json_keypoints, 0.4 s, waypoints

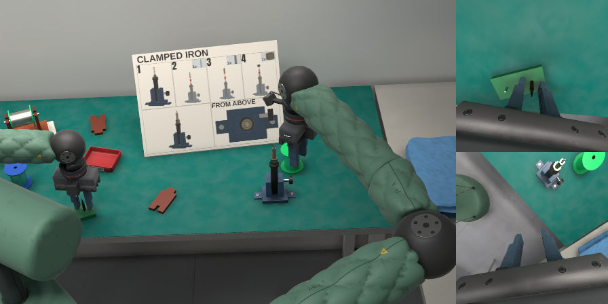R 817 -58 1057, 0 0 -100, 99 12 0, 34. L 550 457 835, 0 0 -100, 49 -87 0, 24. Base. Camera -296 -757 2228, 58 48 -66, 59 -80 -6
{"right": {"points": [816.6, -57.8, 1177.3, 789.9, -61.2, 1057.3, 843.5, -54.6, 1057.3]}, "left": {"points": [549.8, 457.1, 954.5, 560.4, 437.6, 834.5, 538.8, 476.3, 834.5]}, "base": [0.0, 0.0, 0.000]}

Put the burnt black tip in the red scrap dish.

{"right": {"points": [816.8, -58.1, 1177.0, 789.9, -61.6, 1057.0, 843.4, -54.9, 1056.9]}, "left": {"points": [549.8, 456.8, 954.8, 555.3, 446.7, 834.8, 544.0, 466.9, 834.8]}}
